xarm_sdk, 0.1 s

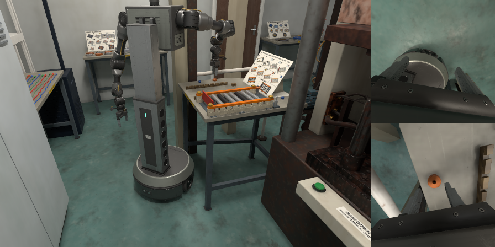R 558 -256 927, 0 0 -100, -74 -67 0, 54. L -22 384 562, 0 0 -100, 98 18 0, 110. Base. Camera -1402 -974 1549, 78 41 -48, 45 -89 -2
right.set_servo_cartesian([558.3, -255.6, 927.4, 179.9, 0.2, -47.9])
right.set_gripper_position(420)
left.set_servo_cartesian([-22.1, 383.7, 561.9, -179.8, 0.1, 100.6])
left.set_gripper_position(850)
base.move(0.0, 0.0, 0.0)

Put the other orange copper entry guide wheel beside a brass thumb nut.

right.set_servo_cartesian([557.5, -255.1, 927.4, 180.1, 0.1, -47.9])
left.set_servo_cartesian([-22.2, 384.2, 561.6, -179.9, 0.1, 100.6])
